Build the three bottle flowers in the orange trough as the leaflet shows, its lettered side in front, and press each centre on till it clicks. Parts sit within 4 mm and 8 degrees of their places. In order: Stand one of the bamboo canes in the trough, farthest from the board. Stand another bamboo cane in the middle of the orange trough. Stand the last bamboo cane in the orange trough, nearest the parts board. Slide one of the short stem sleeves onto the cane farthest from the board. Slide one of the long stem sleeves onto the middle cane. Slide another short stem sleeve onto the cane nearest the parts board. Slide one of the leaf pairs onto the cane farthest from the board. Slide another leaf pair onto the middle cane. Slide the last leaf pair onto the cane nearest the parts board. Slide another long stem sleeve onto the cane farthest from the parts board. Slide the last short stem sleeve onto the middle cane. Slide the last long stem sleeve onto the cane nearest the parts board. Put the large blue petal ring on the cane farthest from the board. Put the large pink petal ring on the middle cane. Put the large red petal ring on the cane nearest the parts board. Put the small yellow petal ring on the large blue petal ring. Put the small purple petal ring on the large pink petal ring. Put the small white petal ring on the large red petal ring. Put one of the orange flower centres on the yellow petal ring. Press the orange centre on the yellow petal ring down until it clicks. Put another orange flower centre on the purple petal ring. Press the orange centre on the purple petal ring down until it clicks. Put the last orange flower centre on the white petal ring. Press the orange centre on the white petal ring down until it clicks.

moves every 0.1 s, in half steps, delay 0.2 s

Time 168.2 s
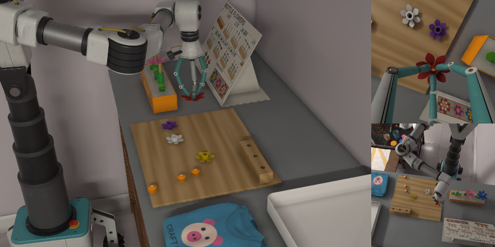C531 R495697633501600501487500599016t500487698i513507699m487507699e457622550

R419414582
R415426587
R415452587e511474565
R419474582e508486568
R433496566
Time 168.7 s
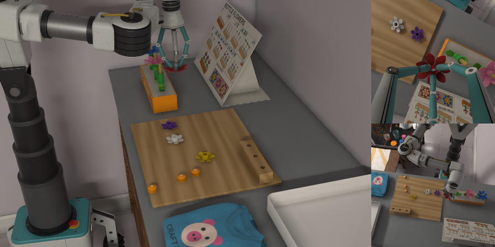C531 R480679649501600500487500599016t500487698i513507699m487507699e460615562

R451508548
R470510527
hold
hold
hold
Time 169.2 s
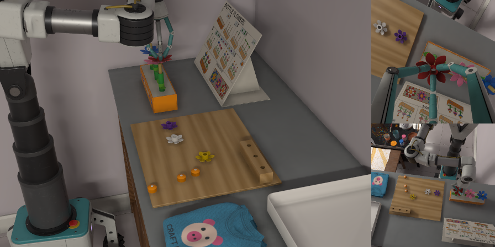C531 R469678661500600500487500599016t500487698i513507699m487507699e461616570

Ri487495496
hold
R497502501500502500500
R497508501501504498500
R497516501
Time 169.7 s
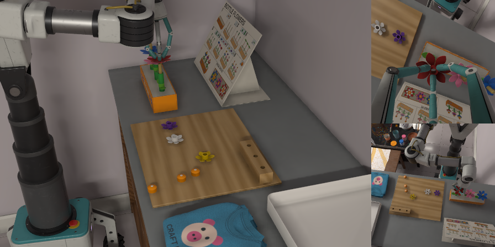C531 R468678661500600500487500599016t500487698i512508699m487507699e461616570

R497520501
R497524501501502498500
R497532501
R497538501
R499544502
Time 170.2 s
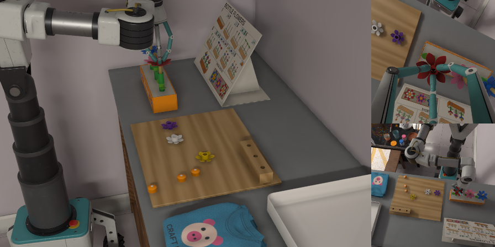C531 R468683661501600501489499599016t500487698i512508699m487507699e460619569

R497540501
R499528502
R497514503t500508498i487493495m514492495
hold
hold
